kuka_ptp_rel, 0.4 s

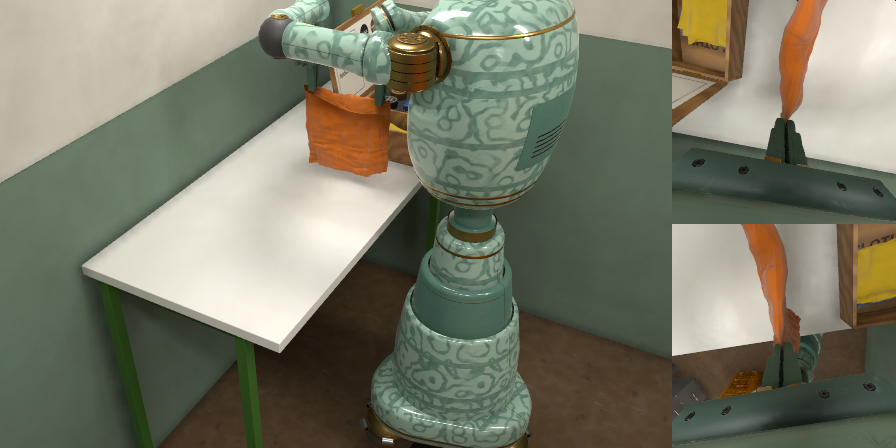R joints 67 13 -72 118 119 -130 130, 306 18 259, -4 14 -99, 25 -96 -14, 2. L joints 94 20 -97 84 122 -100 -69, 496 72 259, 0 0 -100, -26 97 0, 2. Torso joints 421. Base. Camera -809 1352 1075, 57 -59 -57, -72 -69 0

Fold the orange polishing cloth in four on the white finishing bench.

R: PTP_REL {A1 -0.04, A2 0.08, A3 0.05, A4 0.02, A5 0.00, A6 0.00, A7 -0.07}
R: GRIP(0.0)
L: PTP_REL {A1 -0.01, A2 -0.10, A3 -0.01, A4 -0.12, A5 0.02, A6 -0.02, A7 -0.02}
L: GRIP(0.0)
